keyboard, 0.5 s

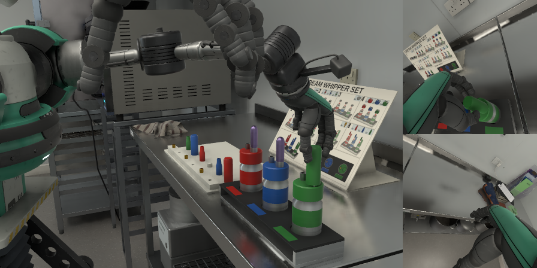R -28 29 287, -1 100 0, 99 1 -14, 96, tips 15 -12 123, 21 106 124, 4 106 125, -13 107 122, -28 104 102. L 207 220 694, 1 100 -1, -71 0 -70, 31, tips 15 -24 124, 24 -70 125, 6 -70 126, -10 -41 66, -22 -39 59. Base. Camera 426, -1 25 97, 100 3 0

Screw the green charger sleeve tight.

L> r1 q18 little 1 0 0
